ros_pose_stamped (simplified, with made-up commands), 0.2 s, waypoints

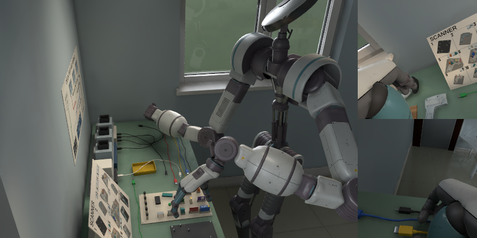R 229 -677 742, -17 -37 -91, -86 51 -4, 14, tips 24 35 133, 26 82 135, 9 55 93. L 604 273 1052, 0 0 -100, -100 0 0, 119, tips 21 14 152, 30 -130 154, 6 -130 154. Base. Camera 1069 1058 1911, -40 -78 -49, -89 46 1
right_pose: {position: {x: 0.2292, y: -0.6773, z: 0.7418}, orientation: {x: 0.483, y: -0.851, z: 0.119, w: 0.169}}
right_gripper: {position: 0.0135}
right_thumb: {thumb_x: 0.0241, thumb_y: 0.0346, thumb_z: 0.1333}
right_index: {index_x: 0.0258, index_y: 0.0823, index_z: 0.1352}
right_middle: {middle_x: 0.0089, middle_y: 0.0547, middle_z: 0.0929}
left_pose: {position: {x: 0.6041, y: 0.2735, z: 1.0518}, orientation: {x: 0.707, y: -0.707, z: 0.000, w: 0.000}}
left_gripper: {position: 0.1190}
left_thumb: {thumb_x: 0.0214, thumb_y: 0.0135, thumb_z: 0.1519}
left_index: {index_x: 0.0299, index_y: -0.1296, index_z: 0.1536}
left_middle: {middle_x: 0.0058, middle_y: -0.1301, middle_z: 0.1545}
base: {forward: 0.0000, left: 0.0000, turn_left: 0.000}

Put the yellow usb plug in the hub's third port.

right_pose: {position: {x: 0.2278, y: -0.6775, z: 0.7398}, orientation: {x: 0.483, y: -0.851, z: 0.120, w: 0.170}}
right_gripper: {position: 0.0117}
right_thumb: {thumb_x: 0.0241, thumb_y: 0.0366, thumb_z: 0.1333}
right_index: {index_x: 0.0258, index_y: 0.0803, index_z: 0.1352}
right_middle: {middle_x: 0.0089, middle_y: 0.0547, middle_z: 0.0930}
left_pose: {position: {x: 0.6042, y: 0.2734, z: 1.0517}, orientation: {x: 0.707, y: -0.707, z: 0.000, w: 0.000}}
left_thumb: {thumb_x: 0.0213, thumb_y: 0.0135, thumb_z: 0.1519}
